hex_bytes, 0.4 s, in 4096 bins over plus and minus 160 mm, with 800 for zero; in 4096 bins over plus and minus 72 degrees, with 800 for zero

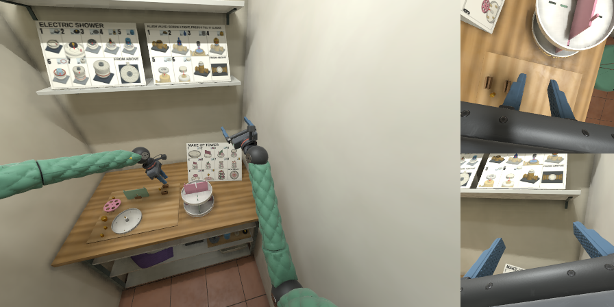R 22 320 665, -41 -24 88, 90 -26 34, 110. L -393 678 655, 35 93 8, 23 0 -97, 36. Base. Camera 1715, 0 59 81, 100 0 0

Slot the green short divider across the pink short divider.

8037FB8008008008000003BE69A7E37FE7F8802ACC800800800
